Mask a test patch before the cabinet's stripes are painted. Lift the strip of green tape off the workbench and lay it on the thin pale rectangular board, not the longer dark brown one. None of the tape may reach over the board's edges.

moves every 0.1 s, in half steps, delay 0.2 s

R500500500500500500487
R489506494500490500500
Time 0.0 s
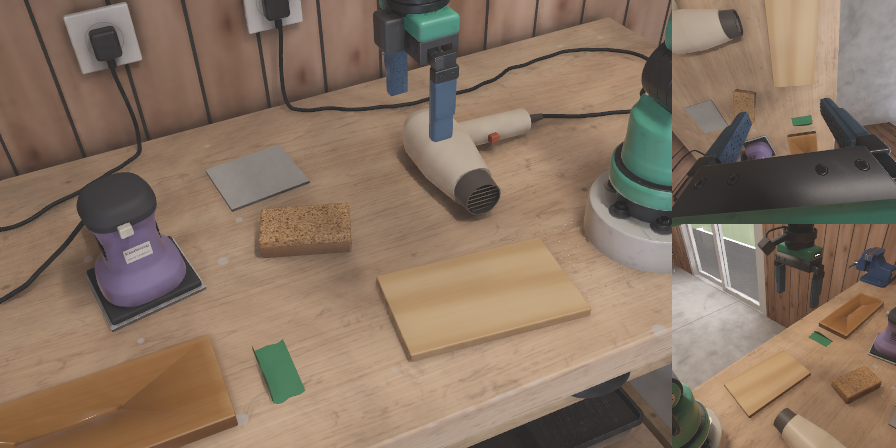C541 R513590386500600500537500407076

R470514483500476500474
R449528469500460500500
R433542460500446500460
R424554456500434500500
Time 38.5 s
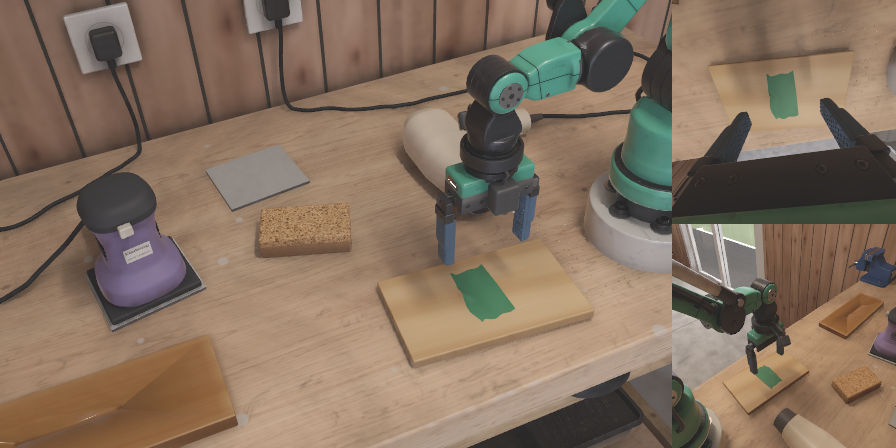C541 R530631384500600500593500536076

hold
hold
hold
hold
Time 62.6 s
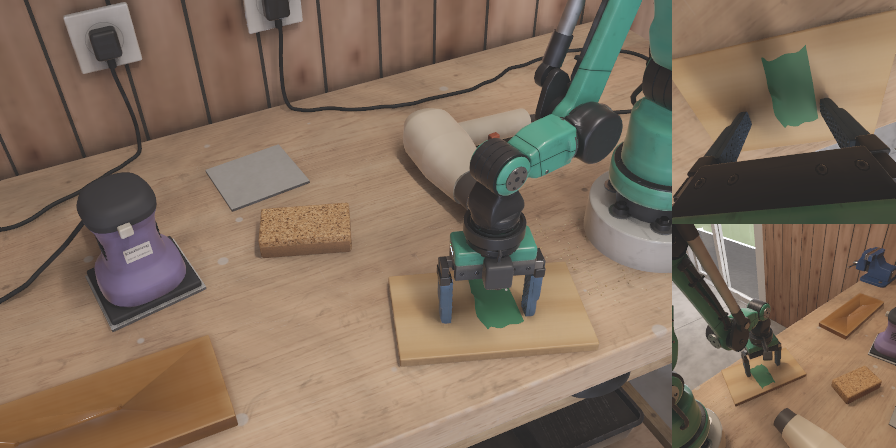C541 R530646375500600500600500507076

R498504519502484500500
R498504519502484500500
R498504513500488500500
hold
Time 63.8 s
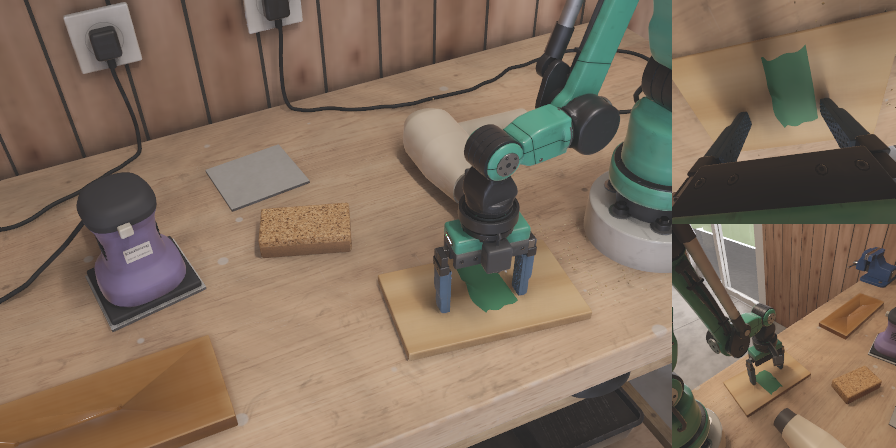C541 R530646381500600500597500523076

hold
hold
hold
hold
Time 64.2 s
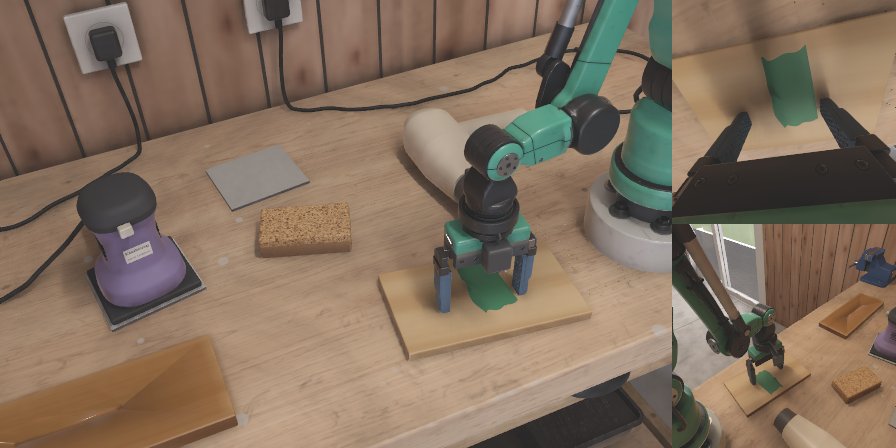C541 R530646381500600500597500523076

hold
hold
hold
hold
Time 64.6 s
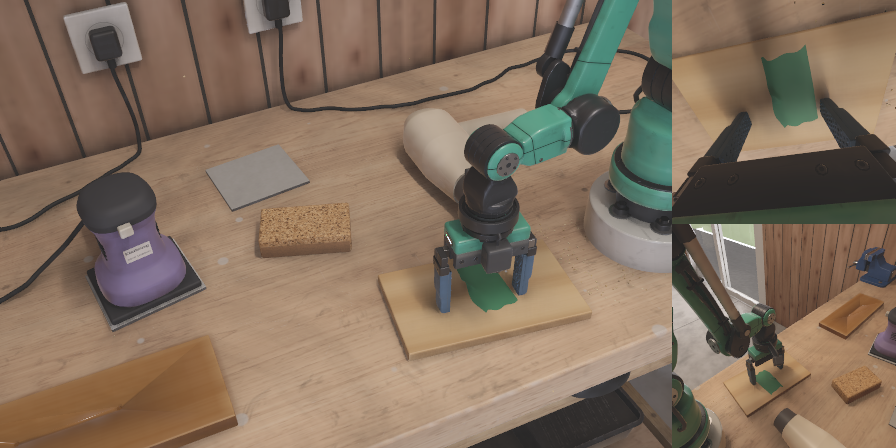C541 R530646381500600500597500523076

hold
hold
hold
hold
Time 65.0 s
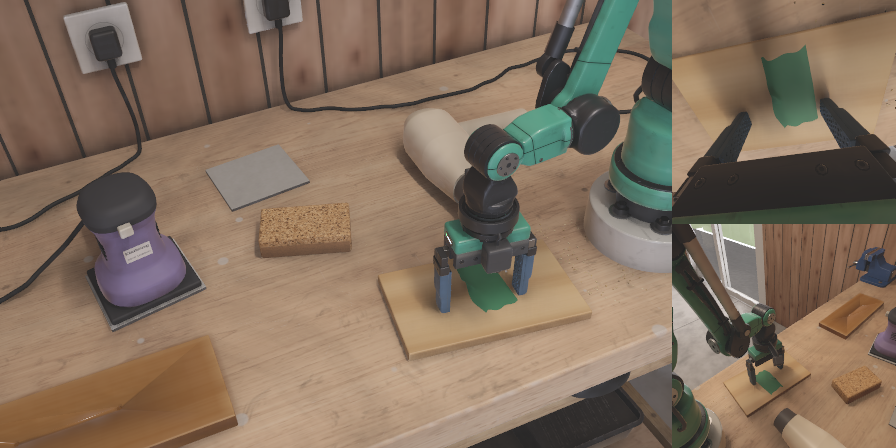C541 R530646381500600500597500523076

hold
hold
hold
hold
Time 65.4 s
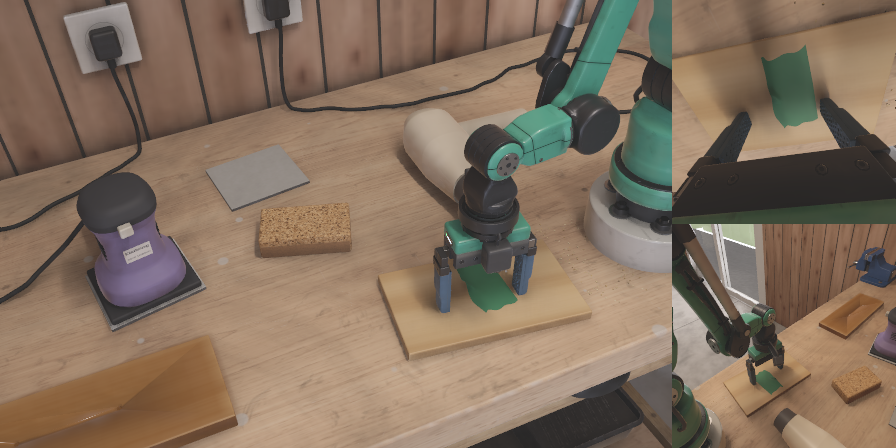C541 R530646381500600500597500523076

hold
hold
hold
hold
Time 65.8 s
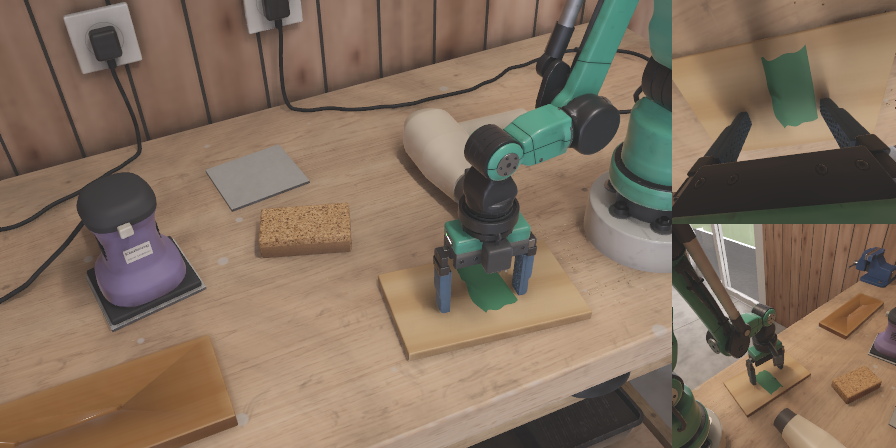C541 R530646381500600500597500523076

hold
hold
hold
hold
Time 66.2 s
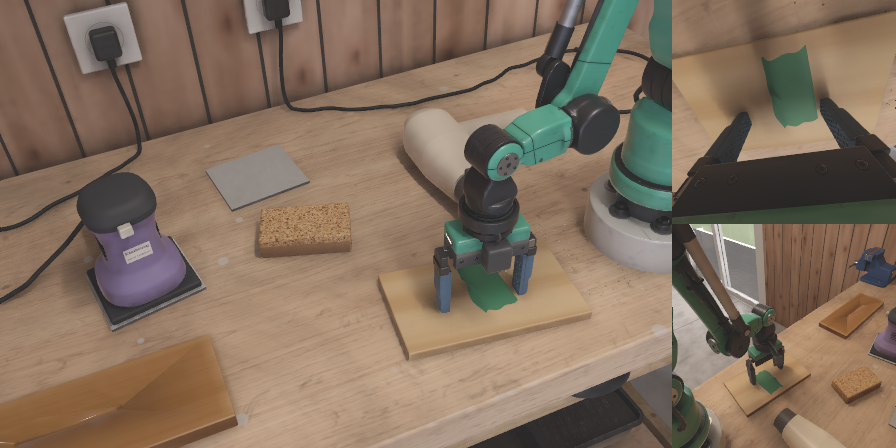C541 R530646381500600500597500523076

hold
hold
hold
hold
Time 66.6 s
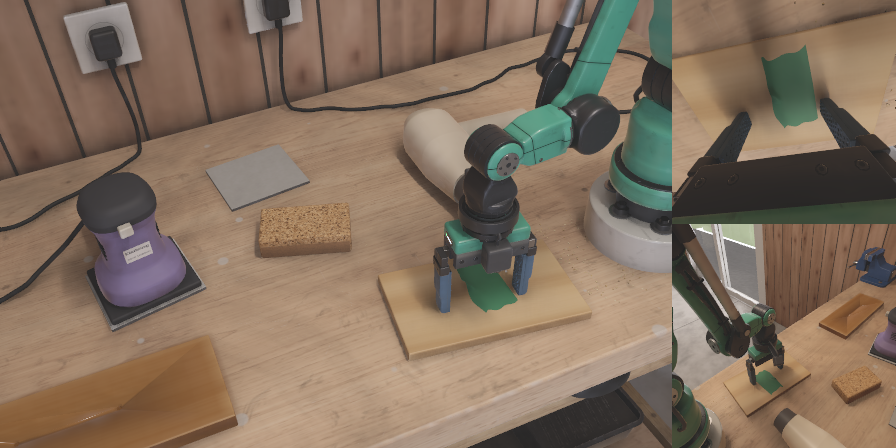C541 R530646381500600500597500523076

hold
hold
hold
hold
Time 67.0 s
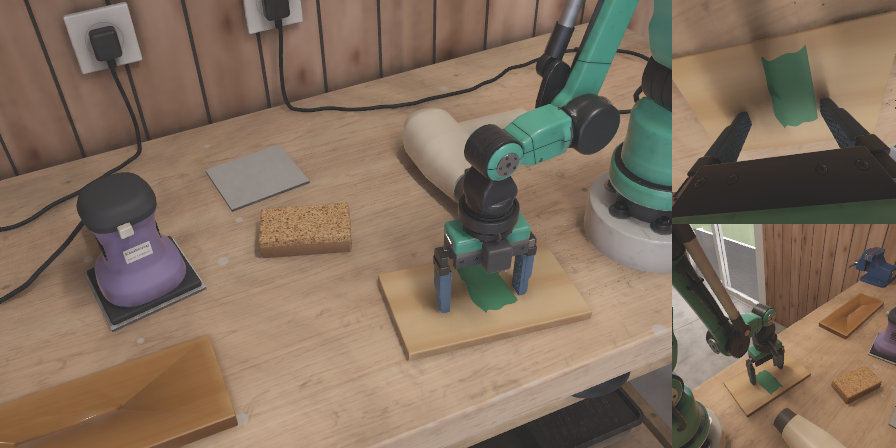C541 R530646381500600500597500523076

hold
hold
hold
hold
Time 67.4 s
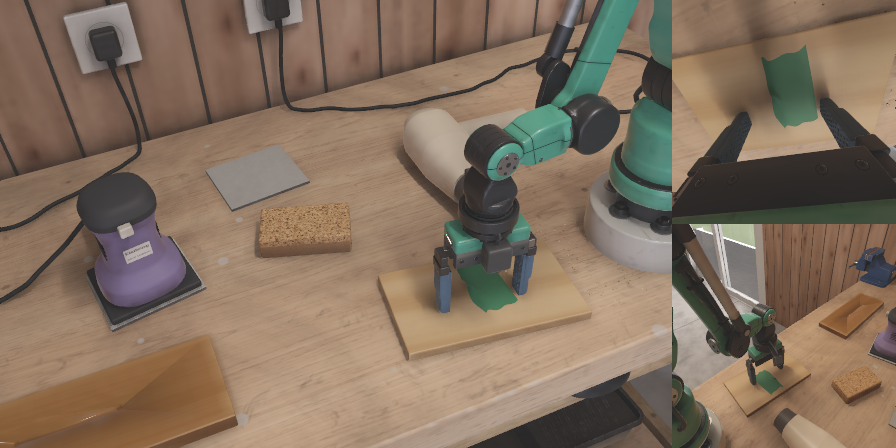C541 R530646381500600500597500523076

hold
hold
hold
hold
